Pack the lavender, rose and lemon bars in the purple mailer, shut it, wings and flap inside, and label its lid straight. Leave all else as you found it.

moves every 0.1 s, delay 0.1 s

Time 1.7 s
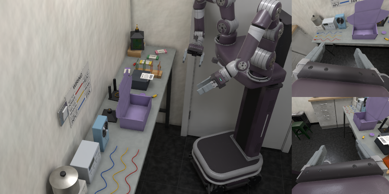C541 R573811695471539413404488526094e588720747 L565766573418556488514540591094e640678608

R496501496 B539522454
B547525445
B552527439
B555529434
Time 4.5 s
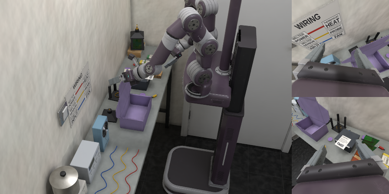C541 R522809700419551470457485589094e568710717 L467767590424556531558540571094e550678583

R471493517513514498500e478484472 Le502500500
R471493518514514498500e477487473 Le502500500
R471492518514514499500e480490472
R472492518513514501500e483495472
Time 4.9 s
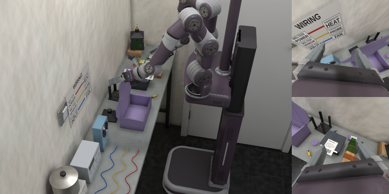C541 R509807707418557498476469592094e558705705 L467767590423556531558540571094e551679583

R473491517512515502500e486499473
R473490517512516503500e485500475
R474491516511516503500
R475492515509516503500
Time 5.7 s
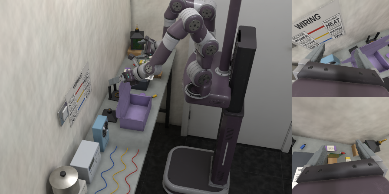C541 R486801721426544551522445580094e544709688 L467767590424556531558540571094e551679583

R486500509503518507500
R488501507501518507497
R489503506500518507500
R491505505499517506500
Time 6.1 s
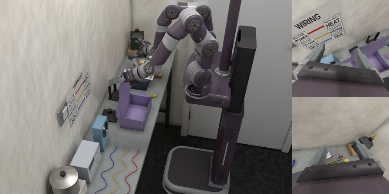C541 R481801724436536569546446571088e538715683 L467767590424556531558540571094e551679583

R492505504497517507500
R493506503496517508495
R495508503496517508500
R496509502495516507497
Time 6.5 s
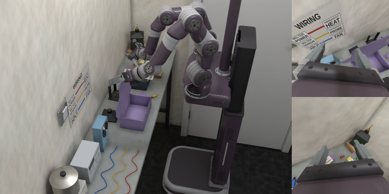C541 R476804726455533583571456555083e529724678 L467767590424556531558540571094e551679583

R496510501494516507500
R497511500493516507497
R498512500492515507500
R498513499492514508497
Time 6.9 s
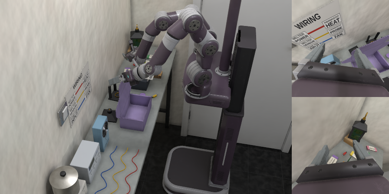C541 R474809727471536589585467541077e525728677 L467767590424556531558540571094e551679583

R499513499492514507500
R499513498491514507496
R499514498490514507500
R499514498490514507497
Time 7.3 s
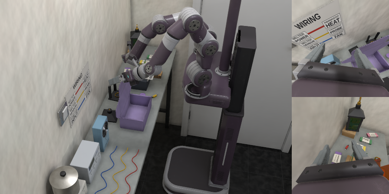C541 R473816726488547587596484522070e521734677 L467767590424556531558539571094e552679583

R499514498490514506500
R499514497489514505497
R499514497489514505500
R499514497489514505497
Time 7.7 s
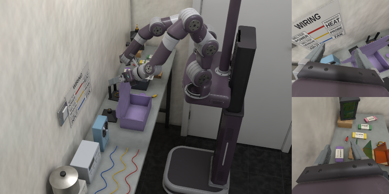C541 R472822725501558581600493504064e518737678 L467767590424556531558539571094e552679583

R499514496488513505500
R499513496488512505500
R499510497490510504500
R499507498493508502500
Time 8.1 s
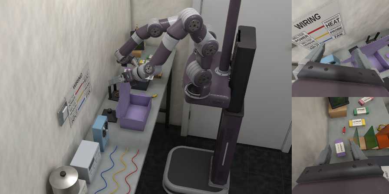C541 R471829723512573567598500482061e516741683 L467767590424556531558539571094e552679583

R500504499496505501500
hold
hold
hold
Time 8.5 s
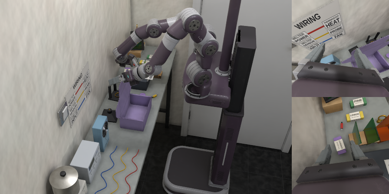C541 R470830722515577562597500476061e515742683 L467767590424556531558539571094e552679583

hold
hold
R503499501
hold
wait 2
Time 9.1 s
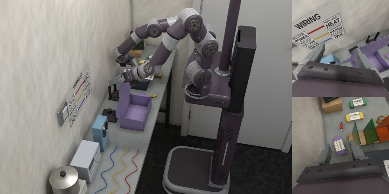C541 R471830722515577563597500476061e515742684 L467767590424556531558539571094e552679583

R497508502
R495518505
R496526508
R498529509
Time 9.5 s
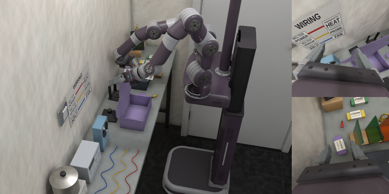C541 R469836724515577563597500476061e514750685 L467767590424556531558539571094e552679583

R500525508
R502519505
R502514504
R502511503
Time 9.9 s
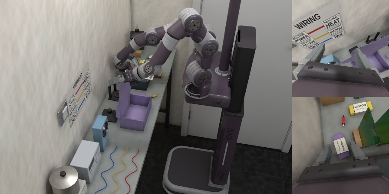C541 R469845727516576563597500476061e513758686 L467767590424556531558539571094e552679583

R501506502
hold
hold
R501499500500500500467
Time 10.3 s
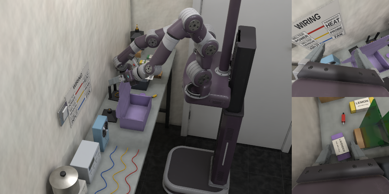C541 R469849728515577563597500476061e513761687 L467767590424556531558539571094e552679583

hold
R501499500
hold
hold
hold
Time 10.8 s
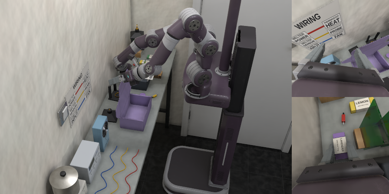C541 R469849727515577563597500476039e513761687 L467767590424556531558539571094e552679583

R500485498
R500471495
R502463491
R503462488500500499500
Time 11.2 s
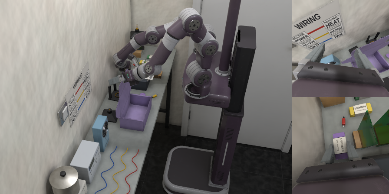C541 R469841726515577563597500477040e513755686 L466767590424556531558539571094e552679583

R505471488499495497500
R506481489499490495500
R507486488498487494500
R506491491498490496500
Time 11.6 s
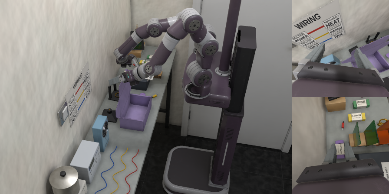C541 R471829720510577563599495490028e516738682 L467767590424556531558539571094e551679583

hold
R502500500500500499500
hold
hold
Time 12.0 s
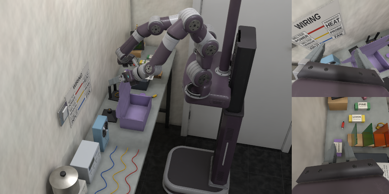C541 R472828719510577563600493494028e517737681 L467767590424556531558539571094e551679583

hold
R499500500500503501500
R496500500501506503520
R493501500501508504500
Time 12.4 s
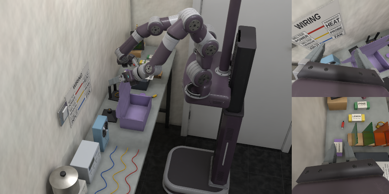C541 R471829719511577563599494490028e516738681 L467767590424556531558539571094e552679583

R492501499501509504530
R493501499501508503500
R496501499501506503500
R499500500
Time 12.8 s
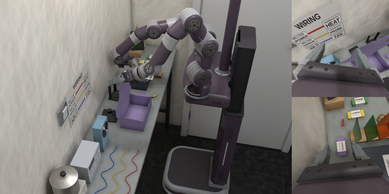C541 R468829718515577562598499478066e514743681 L467767590424556531558539571094e552679583

R500499500
hold
hold
R501509504
R502519507
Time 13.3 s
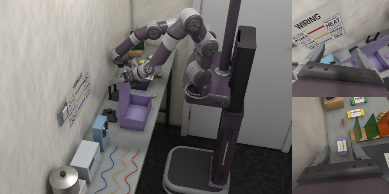C541 R467830718515577562597500477066e514744681 L467767590424556531558539571094e552679583

R503527509
R504530509
R504526508
R502519506
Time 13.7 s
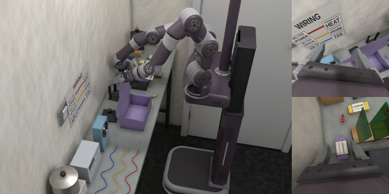C541 R468842722516577562597500476066e513754683 L467767590424556531558539571094e552679583

R502515504
R502511503
R501505502
R501501501
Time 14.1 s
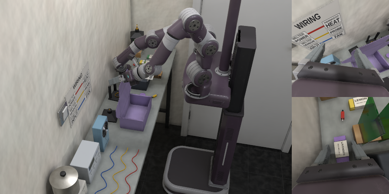C541 R469848724515577562597500477066e513760684 L467767590424556531558539571094e552679583

hold
R502499500500500500462
hold
hold
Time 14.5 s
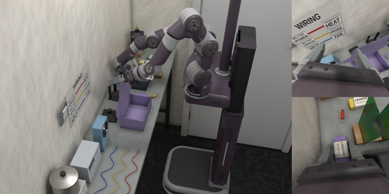C541 R469849724515577562597500477040e513761685 L467767590424556531558539571094e552679583

hold
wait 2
R500486498
R499471495
R501462492
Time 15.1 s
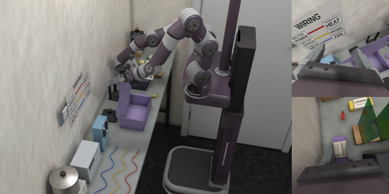C541 R468845723515577563597500477039e513758684 L466767590424556531558539571094e552679583

R503461490
R505470490500496497500
R507479490499490495500
R509483489498486495500
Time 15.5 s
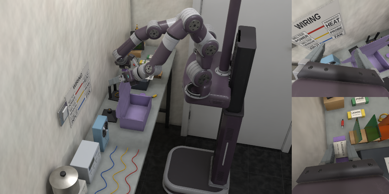C541 R470830719512577563599497485039e515741681 L467767590424556531558539571094e552679583

R511482487498484495500
R513482485498483494500
R513481484498483494500
R513481484498483494500
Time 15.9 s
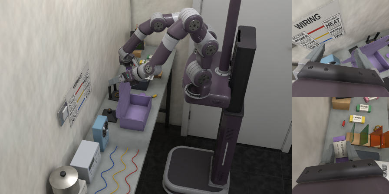C541 R475822712501578563599489511039e521727677 L467767590424556531558539571094e551679583

R513481484497482494500
R514481484497482495500
R514481484497483495500
R514481483497483496500
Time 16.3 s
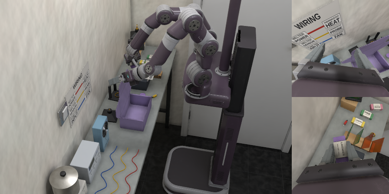C541 R480815706492580560592484535039e528717675 L467767590424556532558539571094e551679583

R514481482497482496500
R514481482497482496500
R513481483497482495500
R514481483497482495500
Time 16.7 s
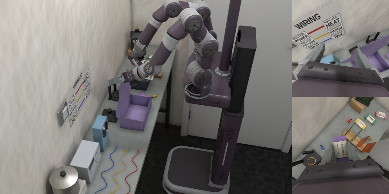C541 R486807698480583552578481560039e537706673 L467767590424556532558539571094e551679583

R514481482496482496500
R514481481496482498500
R514481481496482500500
R513483481496482500500
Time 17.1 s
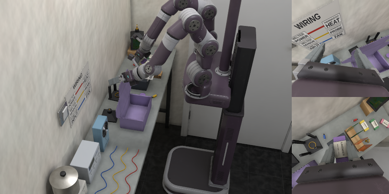C541 R491799689470586541557481580039e548696673 L467767590424556532558539571094e551679583

R511485480496482500500
R509487479496481500500
R508490478497481500500
R507492477497482499500
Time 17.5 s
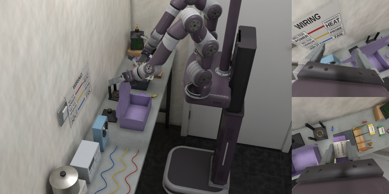C541 R496793680460588527532486594039e560689674 L467767590424556532558539571094e551679583

R506495477497482498500
R504498476497481497500
R503500475496481498500
R501502473496481500500
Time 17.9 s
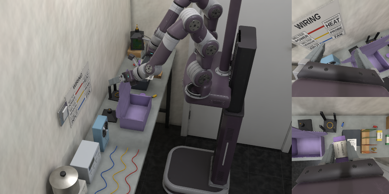C541 R498791670457590512504489599039e564685674 L467767590424556531558540571094e551679583

R500504473496482500500
R500506472496481501500
R498508472496481501500
R498510472496482499500
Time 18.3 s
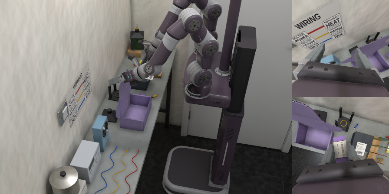C541 R498794656456589493473494596039e561686672 L467767590424556531558539571094e551679583

R497512472497482497500
R496512471497481498500
R496512471496482500500
R496512470495482502500
